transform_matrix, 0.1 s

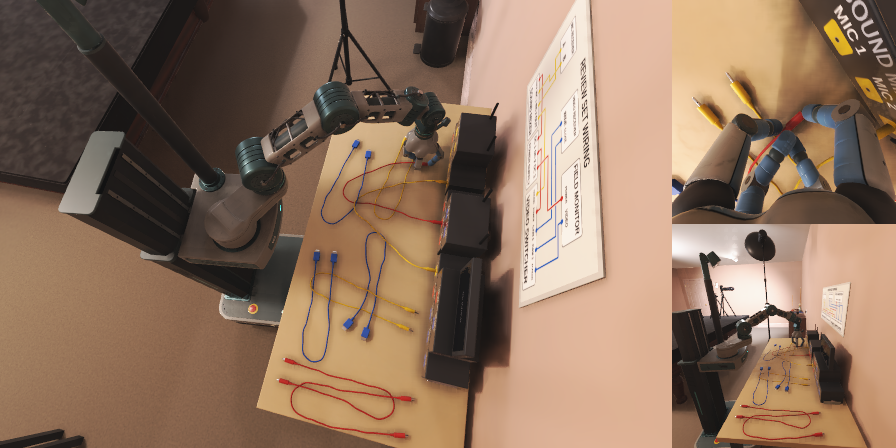R 617 332 24, 0 0 -100, -6 -100 0, 13, tips 0 -16 158, 45 0 158, 0 16 158, 7 0 143. Base. Camera 506 -336 1064, -13 36 -92, 99 11 -10
matrix: 0.998 -0.064 -0.004 0.617 -0.064 -0.998 -0.005 0.332 -0.004 0.005 -1.000 0.024; gripper: 0.013; thumb: 0.000 -0.016 0.158; index: 0.045 0.000 0.158; middle: 0.000 0.016 0.158; ring: 0.007 0.000 0.143
base: 0.000 0.000 0.000

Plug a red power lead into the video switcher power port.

matrix: 0.998 -0.064 -0.003 0.618 -0.064 -0.998 -0.004 0.333 -0.003 0.004 -1.000 0.021; index: 0.046 0.000 0.158
